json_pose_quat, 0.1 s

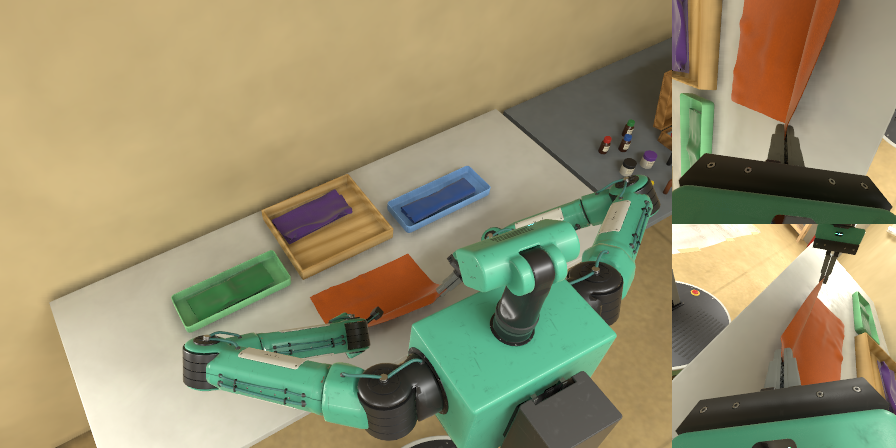R 436 -166 63, -1 83 -56, 62 45 64, 2. L 443 158 63, 51 -8 -86, -86 -6 -50, 2. Base. Camera -326 536 1566, 58 -28 -77, -46 -89 -2
{"right": {"position": [0.436, -0.166, 0.063], "rotation": [0.160, -0.290, -0.835, -0.439], "gripper": 0.002}, "left": {"position": [0.443, 0.158, 0.063], "rotation": [0.150, -0.695, 0.668, -0.220], "gripper": 0.002}, "base": [0.000, 0.000, 0.000]}

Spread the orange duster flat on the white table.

{"right": {"position": [0.425, -0.165, 0.052], "rotation": [0.126, -0.230, -0.865, -0.428], "gripper": 0.000}, "left": {"position": [0.432, 0.158, 0.050], "rotation": [0.166, -0.690, 0.664, -0.234], "gripper": 0.000}}
